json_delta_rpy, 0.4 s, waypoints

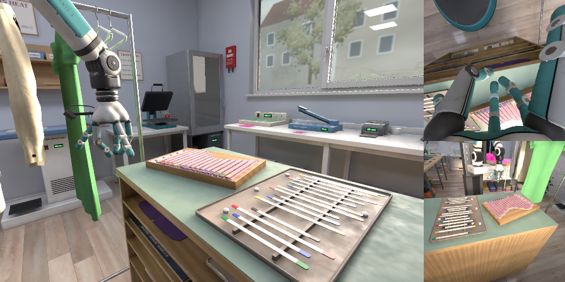R 455 19 143, 0 0 -100, 100 0 0, 16, tips 0 -16 146, 113 -37 129, 10 13 147, -10 13 147, -112 -36 130. Base. Camera 47 -528 299, 87 45 -21, 46 -89 -2

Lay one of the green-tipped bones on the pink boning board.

{"arm": {"position": {"x": 0.4, "y": -2.1, "z": -0.4}, "rotation": {"roll": -0.2, "pitch": -0.3, "yaw": 0.7}, "thumb": {"thumb_x": 0.0, "thumb_y": 0.3, "thumb_z": -0.2}, "index": {"index_x": 0.1, "index_y": -0.1, "index_z": -0.1}, "middle": {"middle_x": 0.0, "middle_y": 0.4, "middle_z": -0.4}, "ring": {"ring_x": -0.2, "ring_y": 0.3, "ring_z": -0.2}, "little": {"little_x": -1.1, "little_y": -0.3, "little_z": -1.0}}, "base": {"forward": 19.9, "left": -60.0, "turn_left": -5.1}}
